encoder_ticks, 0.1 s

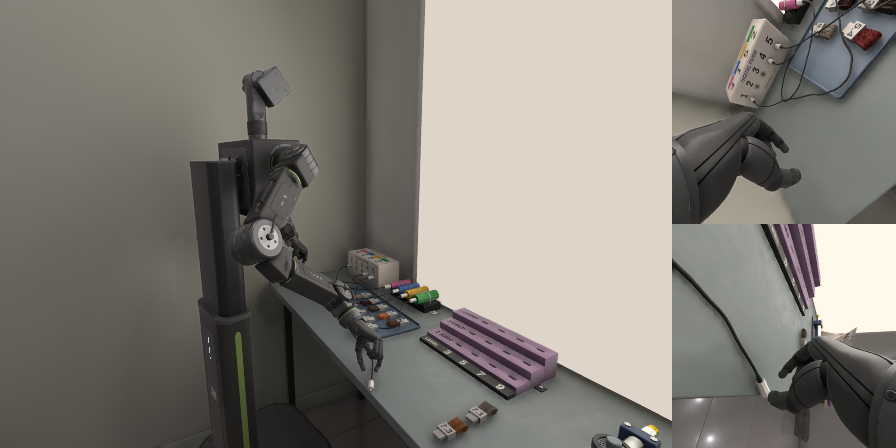R joints -58 26 10 110 -30 -63 66, 80 -494 44, -41 -40 -82, 70 -71 0, 11, tips 13 23 104, 13 55 105, 6 37 62, -8 34 55, -18 32 50. L joints -26 18 -26 132 162 80 -170, 282 162 121, -11 33 -94, -95 24 20, 14, tips 13 -20 105, 13 -58 105, 6 -37 63, -9 -34 55, -18 -33 49. Torso joints 876. Base. Camera -474 -1055 574, 61 77 -19, 78 -63 -2
1389,2349,2158,3301,1710,1330,2799,11,13,23,104,13,55,105,6,37,62,-8,34,55,-18,32,50,1755,2248,1751,3556,3893,2963,115,14,13,-20,105,13,-58,105,6,-37,63,-9,-34,55,-18,-33,49,876,0,0,2048

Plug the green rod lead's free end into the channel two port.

1430,2339,2155,3237,1712,1342,2814,11,13,22,105,13,56,106,6,37,62,-8,34,55,-17,33,50,1755,2248,1751,3555,3893,2963,115,14,13,-20,105,13,-58,105,6,-37,63,-9,-34,55,-18,-33,49,876,0,0,2048
